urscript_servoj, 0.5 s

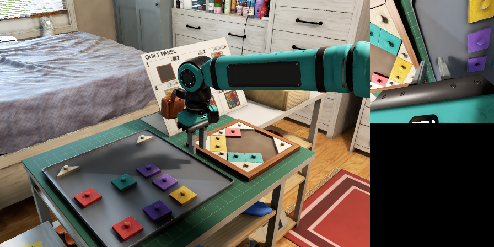R joints -16 8 94 0 78 13, 715 181 924, 0 0 -100, -5 100 0, 30. Camera 92 699 1411, 71 -54 -45, -61 -79 -1
servoj([-0.2716, 0.1452, 1.6375, -0.0036, 1.3592, 0.2212])
rq_move(186)

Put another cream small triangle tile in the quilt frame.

servoj([-0.3966, 0.3456, 1.3678, -0.0002, 1.4254, 0.2800])
